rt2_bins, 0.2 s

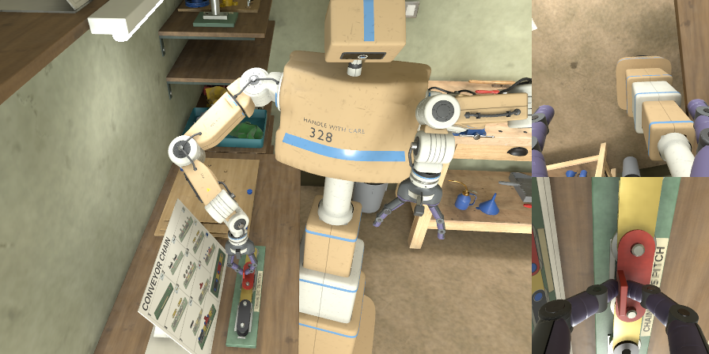R 307 -249 61, 2 9 -100, -23 97 8, 0, tips 0 -8 144, 0 8 145. L 357 201 444, 0 0 -100, 0 -100 0, 126, tips 0 75 146, 0 -74 147. Base. Camera 1121 74 1160, -75 -23 -63, -28 96 0

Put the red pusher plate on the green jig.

0 128 128 127 128 128 128 255 128 128 128 128 128 128 128 128 128 128 128 128 0 128 128 128 128 128 128 128 128 128
